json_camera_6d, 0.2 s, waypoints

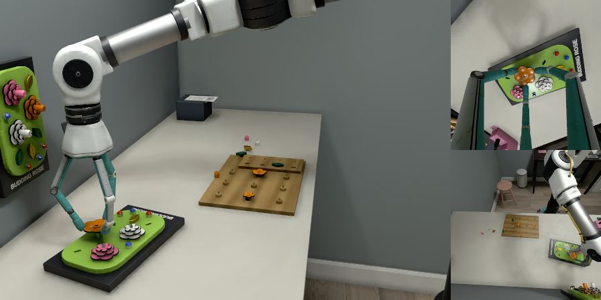R -242 139 835, 1 94 35, 98 -8 18, 43, tips 0 -28 199, 24 14 199, -24 14 199. Base. Camera 1260, -1 -94 -35
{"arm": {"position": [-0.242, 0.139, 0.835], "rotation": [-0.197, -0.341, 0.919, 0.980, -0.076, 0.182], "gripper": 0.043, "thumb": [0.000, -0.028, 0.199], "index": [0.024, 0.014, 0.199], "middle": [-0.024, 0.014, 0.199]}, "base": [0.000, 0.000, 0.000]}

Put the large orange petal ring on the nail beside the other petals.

{"arm": {"position": [-0.242, 0.150, 0.840], "rotation": [-0.197, -0.341, 0.919, 0.980, -0.076, 0.182], "gripper": 0.029, "thumb": [0.000, -0.025, 0.199], "index": [0.021, 0.011, 0.198], "middle": [-0.021, 0.010, 0.198]}, "base": [0.000, 0.000, 0.000]}
